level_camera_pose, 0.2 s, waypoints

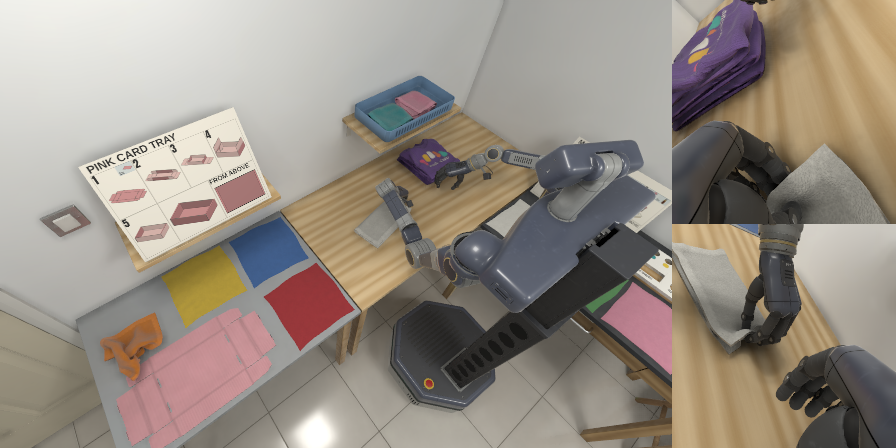R 512 1113 1009, -14 99 -2, -99 -14 10, 52, tips 15 13 124, 21 80 125, 4 81 125, -12 81 121, -28 83 109. L 313 1207 967, 3 100 1, -66 2 -75, 6, tips 16 -41 121, 21 -60 124, 4 -62 124, -13 -60 122, -28 -61 109. Base. Camera 1225, 2 81 58, 100 -2 0
R628778502486599498401486510052t500500500i500500500m500500500r500500500l500500500 L578802492503600501434502425006t500500500i500500500m500500500r500500500l500500500 B500500500

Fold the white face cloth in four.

L578802492505600504434507425009t499505502i500502500m500500501r500501500
